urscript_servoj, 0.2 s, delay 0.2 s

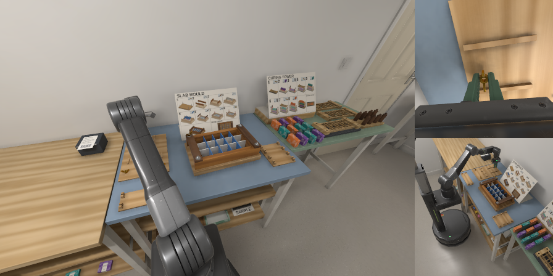R joints -19 66 34 0 79 111, 765 167 895, 0 0 -100, -100 5 0, 15. Torso joints 437. Base. Camera -84 -21 1491, 75 -21 -62, -26 -97 0
servoj([-0.3229, 1.1579, 0.5981, -0.0019, 1.3803, 1.9442])
rq_move(221)
set_torso([0.437])
set_base([0.000, 0.000, 0.0000])

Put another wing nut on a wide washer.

servoj([-0.2849, 1.0576, 0.5976, -0.0026, 1.4804, 1.8607])
rq_move(255)
